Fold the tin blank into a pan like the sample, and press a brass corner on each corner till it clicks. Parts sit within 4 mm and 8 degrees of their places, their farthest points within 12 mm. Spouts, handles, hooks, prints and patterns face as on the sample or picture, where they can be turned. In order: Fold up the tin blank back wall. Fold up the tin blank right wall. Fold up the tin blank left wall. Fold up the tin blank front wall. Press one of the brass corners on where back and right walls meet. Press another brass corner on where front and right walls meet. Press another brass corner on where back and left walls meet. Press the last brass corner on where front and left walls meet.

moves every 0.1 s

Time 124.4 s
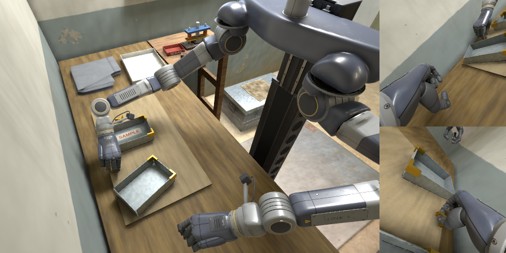C546 R429682370492597475546482413000t515537624i516556625m506544572r490541563l479539557e475636453 L503658303466594498594534507014t518474606i517432608m506456574r490460566l479461559e619595298

R500481501m500500497r500500497l501501497
R501471500500501500500t502514495m500500497e494491507
R502465498500503500500m500500497r500500497l500500498e493490508
R503472495500507500500m500500497r500500497l500500498
R504484491500512500500
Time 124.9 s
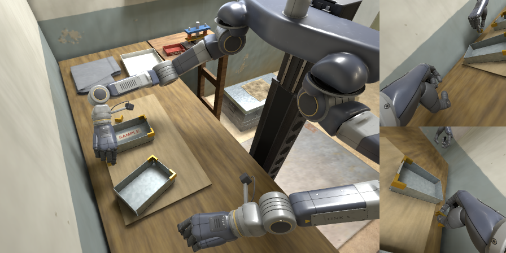C546 R429667368489597476539482410000t515538624i516556625m506544567r491541559l479540553e473632457 L503658303466594498594534507014t518474606i517432608m506456574r490460566l479461559e619595298

R505494488500516500500m500500497r499501497l500501498
R505498487499517500500
R505500486499518500500m500500497l500501499
R505500486500518501500
R506500485500518501500m500501498r500502499l500501499
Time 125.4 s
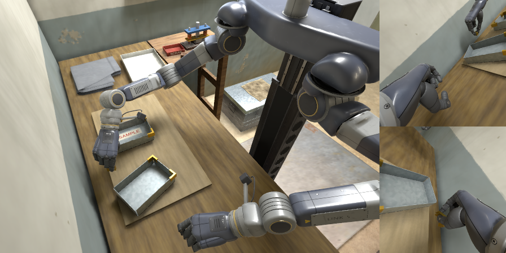C546 R431666360482596481507482402000t515538624i516556625m506544563r490541557l478541551e476637459 L503658303466594498594534507014t518474606i517432608m506456574r490460566l479461559e619595298

R506500485499518500500
R506501486500518500500e501501495
R505500486500518500500
R504499486500518500500
R505501486500519500500
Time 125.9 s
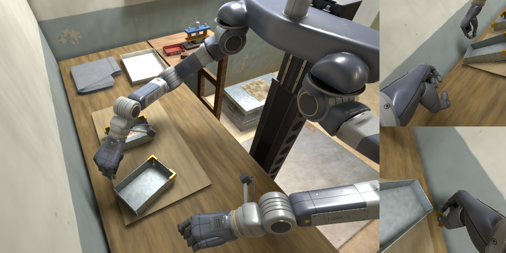C546 R434666352476596488473482405000t515538624i516556625m506545563r490543556l478542551e477639455 L503658303466594498594534507014t518474606i517432608m506456574r490460566l479461559e619595298

R505500485499519500500
R505500486499518500500
R505501486500518500500
R504501487500518501500
R503503489500515501500
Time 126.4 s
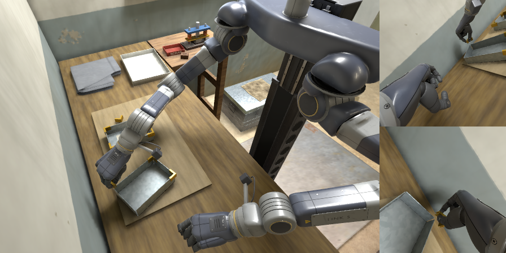C546 R436666344473596496443481420000t515538624i516556625m506545563r490543556l478542551e480639443 L504658303466594498594534507014t518474606i517432608m506456574r490460566l479461559e619595298

R503507492500510500500
R502507497500505500500
R501507501500502500500
hold
R501502501
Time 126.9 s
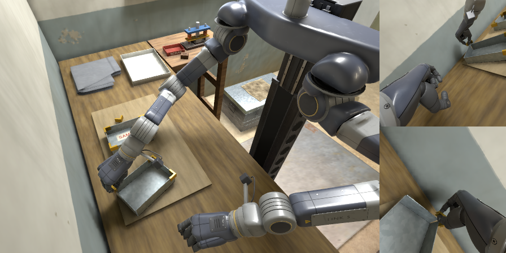C546 R437670342473596498437481424000t515538624i516556625m506545563r490543556l478542551e482640439 L504658303466594498594534507014t518474606i517432608m506456574r490460566l479461559e619595298

hold
hold
R500501501500501500500
R500502502501503500500
R501503502502504499500
R501503502502503499500
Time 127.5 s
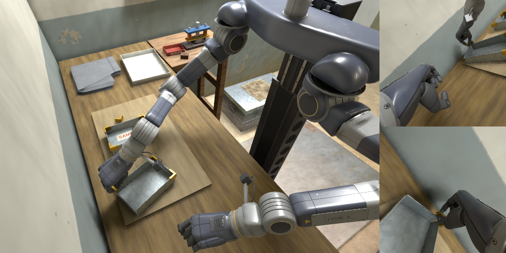C546 R437671342474597502434484427000t515538624i516556625m506545563r490543556l478542551e482639438 L504658303466594498594534507014t518474606i517432608m506456574r490460566l479461559e619595298

R500504501
R500504501
R501506502
R500507502
R500506501
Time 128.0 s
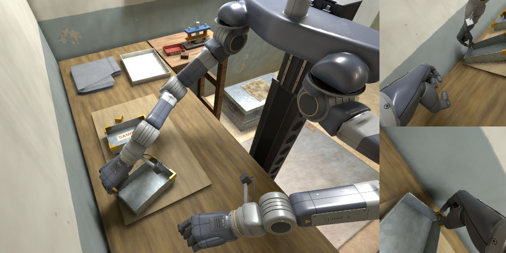C546 R437674343474597502433484427000t515537624i516556625m506545563r490543556l478542551e482640438 L504658303466594498594534507014t518474606i517432608m506456574r490460566l479461559e619595298

hold
R501501501
hold
hold
hold
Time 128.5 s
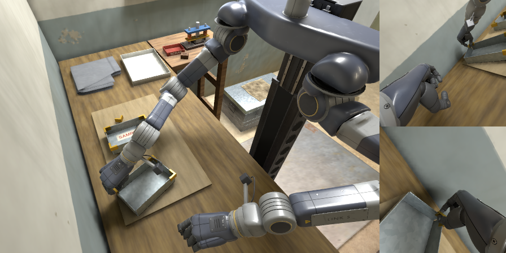C546 R437674343474597502434484427000t515537624i516556625m506545563r490543556l478542551e483640438 L503658303466594498594534507014t518474606i517432608m506456574r490460566l479461559e619595298

R500501501
R500502501t502511496i502490496e498498500
R500503501t501504499i501497499e498498500
Rt500499500i500501500
Rt500498500i500502500
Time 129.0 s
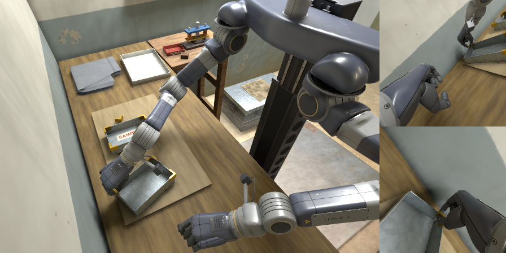C546 R437675343474597502434484427000t515536625i516557625m506545563r490543556l478542551e482640438 L504658303466594498594534507014t518474606i517432608m506456574r490460566l479461559e619595298

R501500501t500497500i499503500
Rt500497500i499503500
hold
Ri500502500m500499505r500498504l500499504
Rm500499504r500499503l500499503
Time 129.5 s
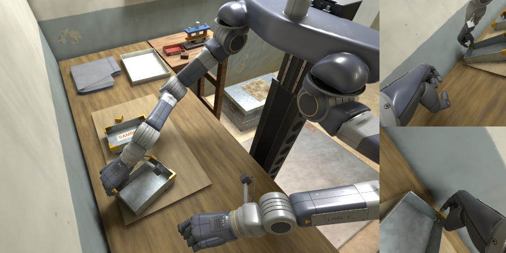C546 R437675343474597502434484427005t515533625i516561625m506544565r490542558l478541553e482640438 L504658303466594498594534507014t518474606i517432608m506456574r490460566l479461559e619595298

Ri500501500m500499507r500498506l501498506
R500498501r500500504l500500503
R500492501m500501504r500500504l500500503
R500488501500498500500m500500502r500500502l500500502
R500489502500493498500m500500502r500500502
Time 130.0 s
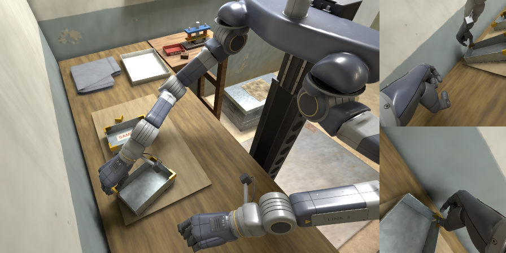C546 R437672342474597502435484426005t515532624i516561625m506544571r490541564l478540558e482639438 L504658303466594498594534507014t518474606i517432608m506456574r490460566l479461559e619595298

R500493503501488496500m500500502r500500502
R500496503502485495500m500500502l501500501
R500499504502484495500m500500502r500499501
R500500504501483495500r500499501
R500500503501482494500l500499501
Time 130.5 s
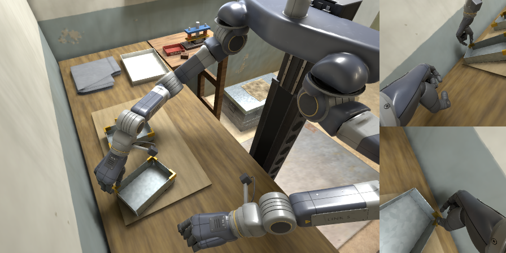C546 R437670344484599499459492409005t515532625i516561625m507544574r490540566l479540559e478637441 L504658303466594498594534507014t518474606i517432608m506456574r490460566l479461559e619595298

R500499503502482494500
R501499503502482495500
R500499503502482495500
R501500503502482494500
R500500503502483495500
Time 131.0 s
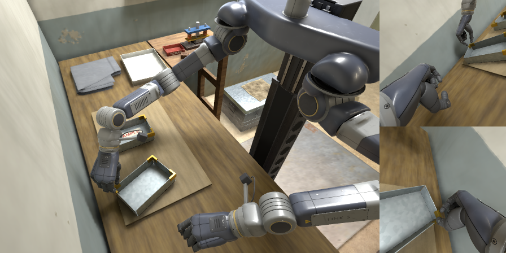C546 R437670345495600499492499400005t515532625i516561625m507544574r490540566l478539560e475631439 L503658303466594498594534507014t518474606i517432608m506456574r490460566l479461559e619595298

R500501503501484495500
R501501502501489496500
R501503502500494498500
R501508502500497500500
R501511502
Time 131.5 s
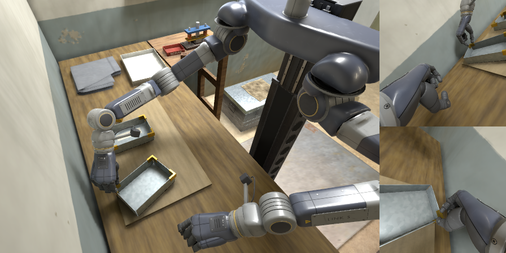C546 R437671345499600500507500400005t515532625i516561625m507544574r490540566l478539560e475628435 L504658303466594498594534507014t518474606i517432608m506456574r490460566l479461559e619595298

R501514503
R501518503
R501521503501500499500i499501501
R501522503e501504501
R501520503i500502500
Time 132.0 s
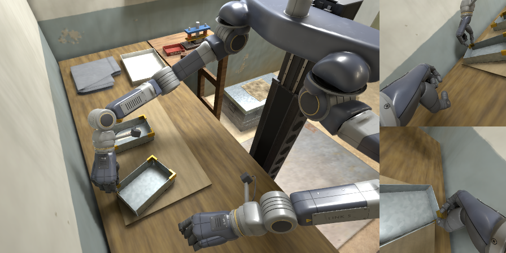C546 R437671345499600499507499400005t515531624i516560625m507544574r490540566l478539560e475627435 L504658303466594498594535507014t518474606i517432608m506456574r490460566l479461559e619595298

R501516504t501501500
R501509503
R501499503i500502501
R499489506t501501500
R497481513499500501500t500504499i500498499l500500499
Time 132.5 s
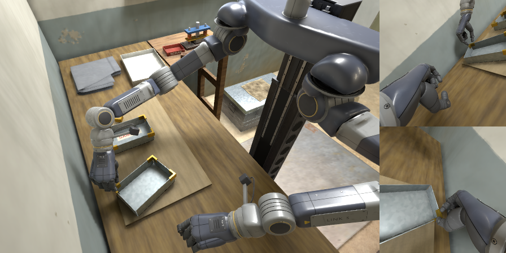C546 R437668347500600500508500400006t515533624i516563626m507544574r490540566l478539560e474627436 L503658302466594498594534507014t518474606i517432608m506456574r490460566l479461559e619595298

R494484529498501502500t500502499i500498499
R491493544497501502500t500498500i500501500
R488499551497501502500t500495501i500504501l501500500
R487501553497501502500t500495501e505515542
R488501553497501502500e507513540
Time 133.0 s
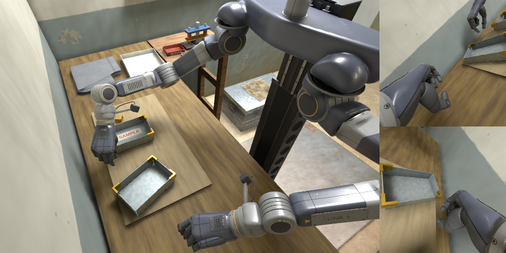C546 R430665371495600495506495400009t515530624i516564626m507544574r490540566l479539559e474634456 L503658303466594498594534507014t518474606i517432608m506456574r490460566l479461559e619595298

R488500553497501502500e510513536
R488501553497501502500i499500500e512512532
R488501553497501503500e513510530
R488501553497501502500e513508528
R487501553497501502500
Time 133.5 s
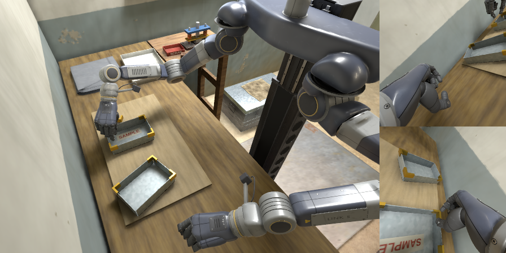C546 R423665400490599488504489401010t515529625i515564626m507544574r490540566l479539559e481641474 L503658303466594498594534507014t518474606i517432608m506456574r490460566l479461559e619595298

R488501553498501502500
R488501553498501502500
R488501552497501502500
R488502552497501503500
R489505548497501503500e507498517
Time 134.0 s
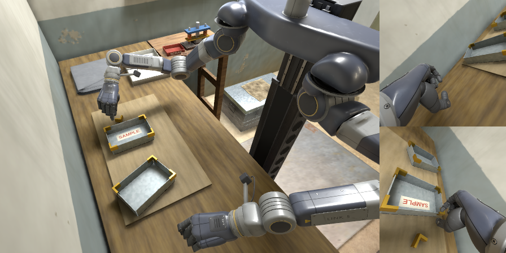C546 R415666429485597483502483402010t515529625i515564626m507544574r490540566l479539559e487643485 L503658303466594498594534507014t518474606i517432608m506456574r490460566l479461559e619595298

R491510541498501502500e505497514
R494516526499501501500
R497520511
R500514502
R501504500
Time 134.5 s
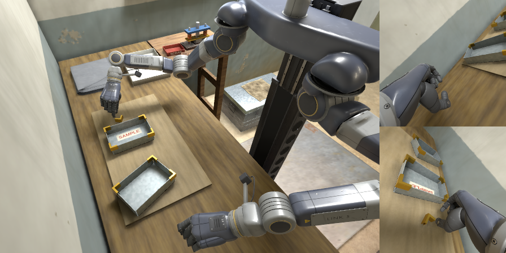C546 R413673438484597481502481402010t515529625i515564626m507544574r490540566l479539559e490644488 L503658303466594498594534507014t518474606i517432608m506456574r490460566l479461559e619595298

hold
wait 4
R501500499
hold
hold
hold
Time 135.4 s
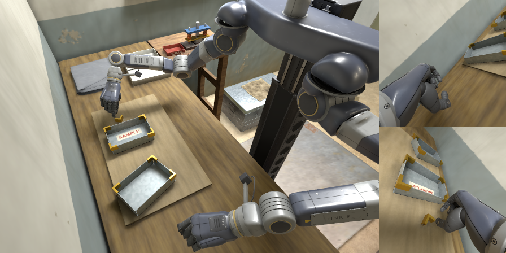C546 R413673438484597481502481402010t515529625i515564626m507544574r490540566l479539559e490644488 L503658303466594498594534507014t518474606i517432608m506456574r490460566l479461559e619595298

R501505501500501500500
R501510501
R501514501500502500500
R501516501
R501515501500501500500
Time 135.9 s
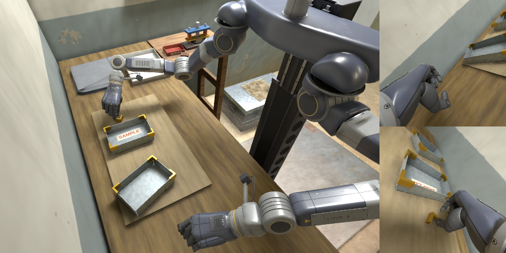C546 R413679438484597482499482402010t515529625i515564626m507544574r490540566l479539559e492646487 L503658303466594498594534507014t518474606i517432608m506456574r490460566l479461559e619595298

R501513500
R501509500
R501504501
hold
hold
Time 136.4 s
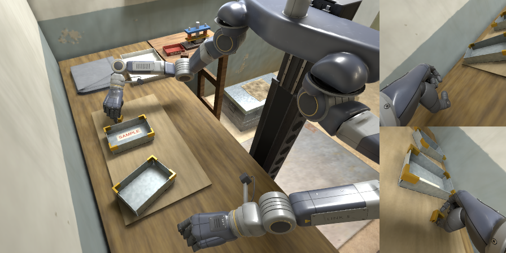C546 R413683438484597482499481402010t515529625i515564626m507544574r490540566l479539559e492647486 L503658303466594498594534507014t518474606i517432608m506456574r490460566l479461559e619595298

Rt500505500i501495500
Ri501494500
Rt500505500i501494500
Rt500505500i501494500
Rt500505500i501494500
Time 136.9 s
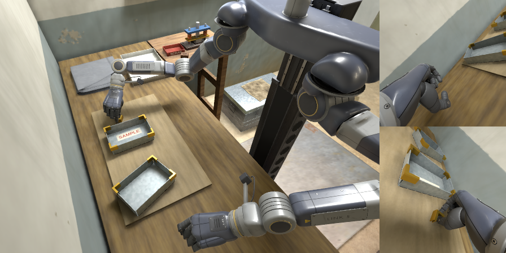C546 R413683438484597482499482402001t515535625i516557626m507544574r490540566l479539559e492647486 L503658303466594498594534507014t518474606i517432608m506456574r490460566l479461559e619595298

Rt499503500
Rt500505498i500493497m500500499r500500499
Rt501511496i501489495m500500497r500500497l500501498
Rt502515494i503486494l501500497
Rm500500497r500500497l501500497
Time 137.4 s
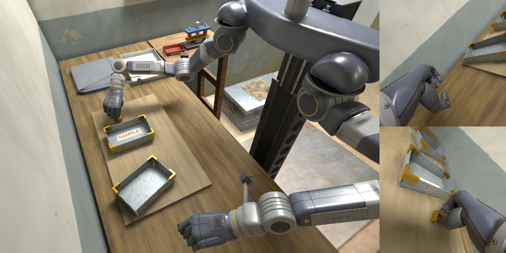C546 R413683438484597482499482402000t515537624i517555626m507544572r490540564l479539557e492647486 L503658303466594498594534507014t518474606i517432608m506456574r490460566l479461559e619595298

Rt502515495i502486495m500500497r500500497l501500498
Rm500500497r500500497l500500498
R501499500t502514495i501485494m500500497r500500497l500500498
R501493500
R501486500m500500497r500501497l500501498
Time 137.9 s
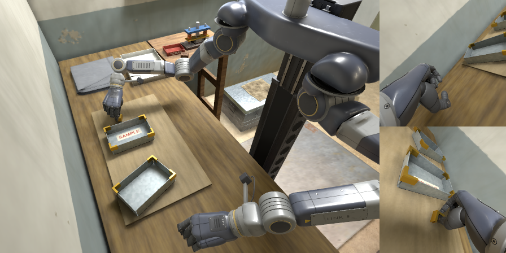C546 R413680438483597482499482402000t515537624i516555626m507544567r490540560l479539554e492647487 L503658303466594498594534507014t518474606i517432608m506456574r490460566l479461559e619595298

R501475500
R502466497500501500500m500500497l500501498e495492506
R506469486500503500500m500500497r500501498e498496504
R510478473500505500500
R515489461500506500500
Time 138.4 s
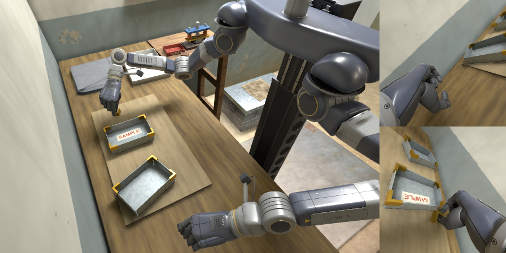C546 R416666430482597483493482402000t515537624i516554626m507544563r490541557l479541552e491645488 L503658303466594498594534507014t518474606i517432608m506456574r490460566l479461559e619595298

R518497454499508500500m500501499r499501499l500501499
R519500451499509500500
R519500451500508500500
R519501452500508500500e503507486
R519501452500509501500
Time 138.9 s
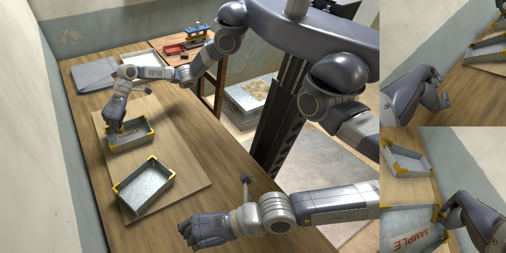C546 R425666405480597486479482404000t515537624i516554626m507545562r490542556l478542551e495652479 L503658303466594498594534507014t518474606i517432608m506456574r490460566l479461559e619595298

R518500452499509501500
R519500451499509500500
R519501451500509500500
R519501452500508500500
R518500452499508500500
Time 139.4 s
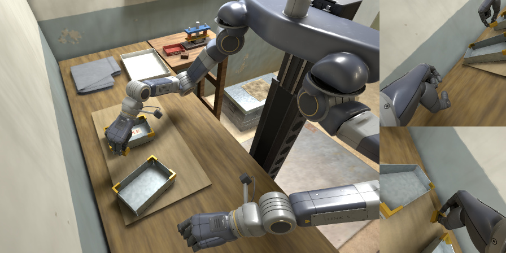C546 R436666375478597490463482409000t515537624i516555626m507545562r490542556l478542551e493653467 L503658303466594498594534507014t518474606i517432608m506456574r490460566l479461559e619595298

R518500452499509500500e489494471
R518500452500509500500
R518500452500509501500
R519500452499509501500
R519501452499509500500
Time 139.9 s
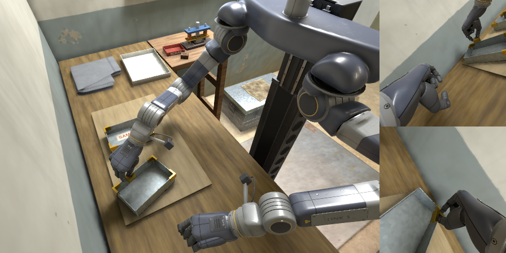C546 R446666348476597494448481417000t515537624i516555626m507545562r490542556l478542551e488649448 L503658303466594498594534507014t518474606i517432608m506456574r490460566l479461559e619595298

R518500453499509500500
R517500455500508500500e499482458
R515504463500506500500e501484465
R511507474499505501500
R506508488
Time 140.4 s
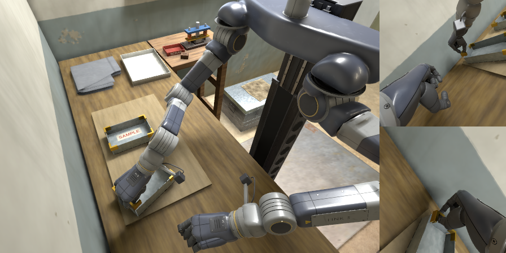C546 R454668328475597497438481424000t515537624i516555626m507545562r490542556l478542551e489641427 L504658302466594498594534507014t518474606i517432608m506456574r490460566l479461559e619595298

R501506497
R500504501
hold
hold
R500500502
Rt503515495i502486495r500501500
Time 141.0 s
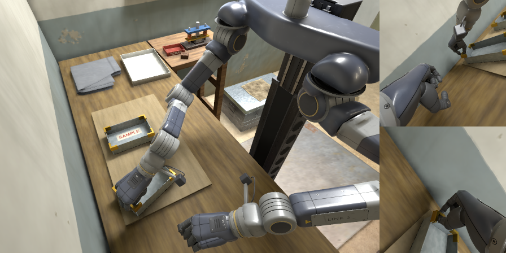C546 R454670327475597496438481424000t515537624i516554626m507545562r490542556l478542551e489641427 L504658303466594498594534507014t518474606i517432608m506456574r490460566l479461559e619595298

hold
R500500502
R500500503
hold
hold
hold
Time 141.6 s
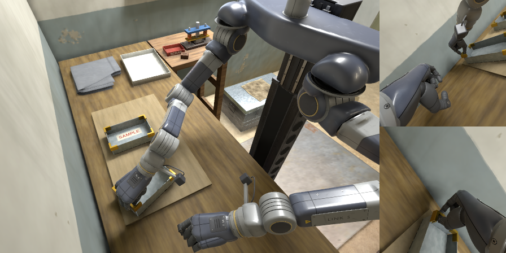C546 R454670328475597496438481424000t515537624i516555626m507545562r490543556l478542551e489642427 L504658303466594498594534507014t518474606i517432608m506456574r490460566l479461559e619595298

R500501501501500499500
R500502501
R500502500
R501503501
R501504501
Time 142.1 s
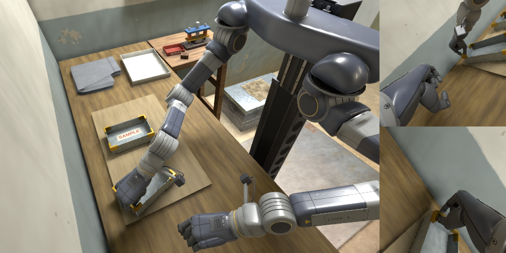C546 R454671328476597497438482424000t515537624i516555626m507545562r490543556l478542551e489641427 L504658303466594498594534507014t518474606i517432608m506456574r490460566l479461559e619595298

R500505501
R500506501
R501506501
R501505501
R501503501
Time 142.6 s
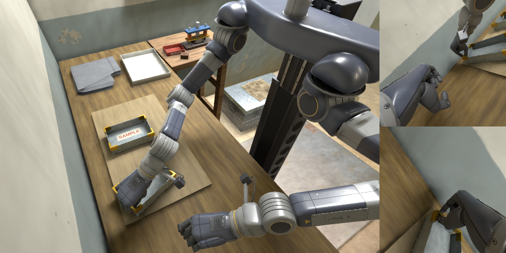C546 R454674328476597497438482424000t515537624i516555626m507545562r490543556l478542551e490642427 L503658303466594498594534507014t518474606i517432608m506456574r490460566l479461559e619595298

hold
hold
R500500501
hold
hold
R500501501
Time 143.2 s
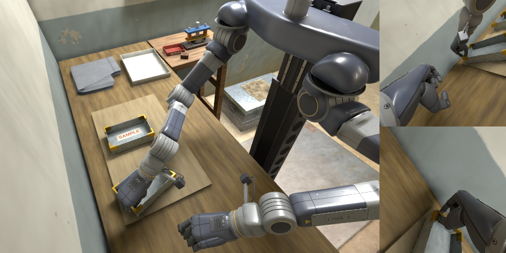C546 R454674328476597497438482424000t515537624i516555626m507545562r490543556l478542551e490642427 L504658303466594498594534507014t518474606i517432608m506456574r490460566l479461559e619595298

R500502501t502511496i502489496
R501502501t501504499i501496499
R501501501501500500500t500499500i500501500
Rt500498500i500502500
Rt500497500i499503500
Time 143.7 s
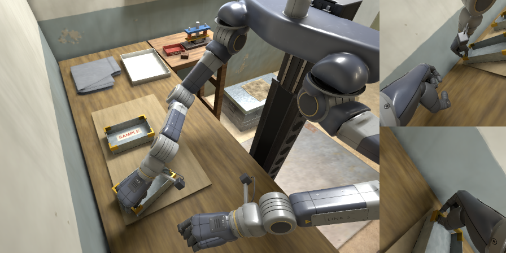C546 R454675327476597498438483424001t515535624i516556626m507545562r490543556l478542551e490642427 L504658303466594498594534507014t518474606i517432608m506456574r490460566l479461559e619595298

Rt500496500i499504500
Ri499505500m500499505r500498504l500499504
Rt500499500m500499504r500499504l500499503
Rm500499507r500498507l501498505
Rt500501500i500500499l500500503
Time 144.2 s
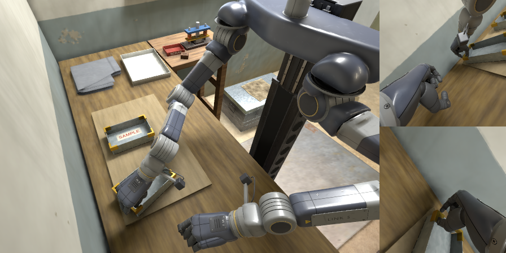C546 R454675327476597498438483424007t515531624i515562626m507544567r490541561l478540554e490642427 L504658303466594498594534507014t518474606i517432608m506456574r490460566l479461559e619595298

Rm499500504r500499505l500500503
Rr500500502l500500502
R500498502m500500502r500500502
R500493502499501500500m500500502l501500501
R500488501499502499500m500500502l501500501
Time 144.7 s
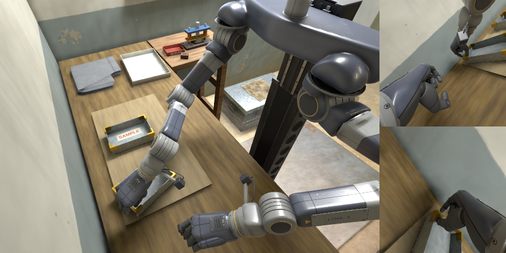C546 R454673328476597498437483424005t515532624i515561625m506544572r490540566l478540558e490642427 L504658303466594498594534507014t518474606i517432608m506456574r490460566l479461559e619595298

R501489501499506498500m500500502
R502493501499511497500l500499501
R502496502499514496500
R501498502499516495500
R501500502498517495500
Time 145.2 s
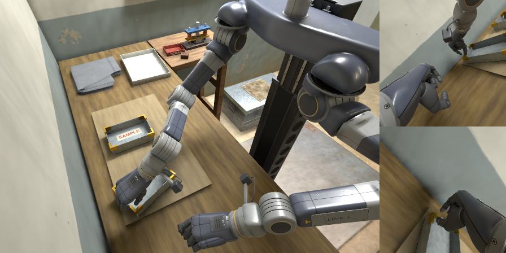C546 R454670328482598501422486440005t515532624i515561625m506544574r490540566l478539559e491639421 L504658303466594498594534507014t518474606i517432608m506456574r490460566l479461559e619595298

R502500502498517495500
R502500502499517495500
R502500502499517495500
R501499502498517495500
R501500503498517495500e502489487
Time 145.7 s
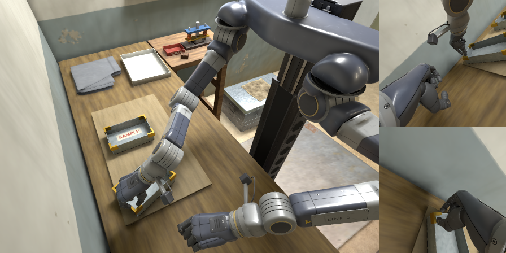C546 R456670328492600502406493466005t515532624i515561625m506544574r490540566l478539559e494636414 L504658303466594498594534507014t518474606i517432608m506456574r490460566l479461559e619595298

R502500503499516495500
R502500503499515496500
R502502502499511497500
R500504502499506498500
R500507502
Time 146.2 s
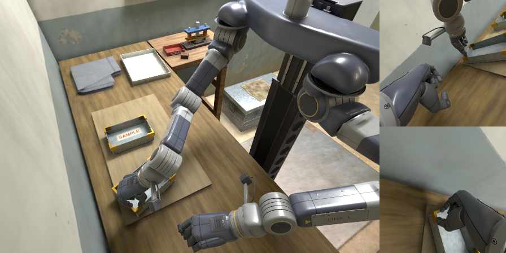C546 R456671329500600500400500492005t515532624i515561625m506544574r490540566l478539559e496632409 L504658303466594498594534507014t518474606i517432608m506456574r490460566l479461559e619595298

R501510502
R501515503
R501519503
R501521503i500500501
R501523503t500503499i500498499
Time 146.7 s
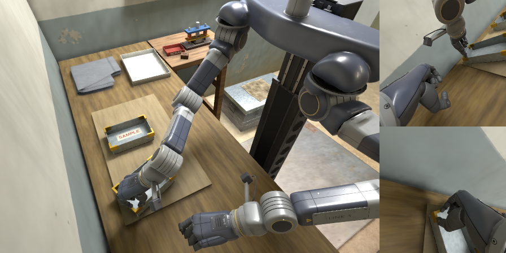C546 R457671329499600498400499492005t515532624i515562625m506544574r490540566l478539559e496632409 L504658303465594498594535507014t518474606i517432608m506456574r490460566l479461559e619595298

R500521503t501509498i501492498m500500498r500500498l501501498
R501518503t501513496i502488496m500500497r500500497
R500510503t501514496i502487496m500500497r500500497l501501497
R499501504m500500497r500500497
R496488506501500502500t501495502i498510503m500500502r500500502l500500502
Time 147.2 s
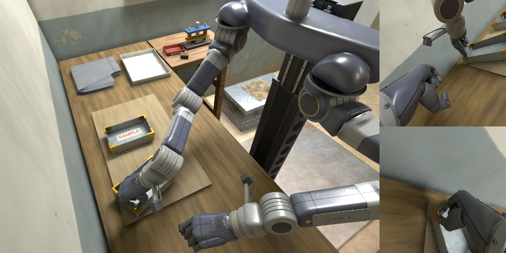C546 R457672329501600500400501492000t515540622i517551622m506544571r490540563l479540556e496632409 L504658302466594498594534507014t518474606i517432608m506456574r490460566l479461559e619595298

R498476510500500504500t501487503i498515504m500500502r500500502l500500502
R502471522500500508500t500479502i498521503m500500502r500500502
R505473536499499512500t500477501i499523501m500500502r500500502l500500501
R505476544499499515500t500482500i500518500e490523535
R504478545499500515500r500500501l500499501
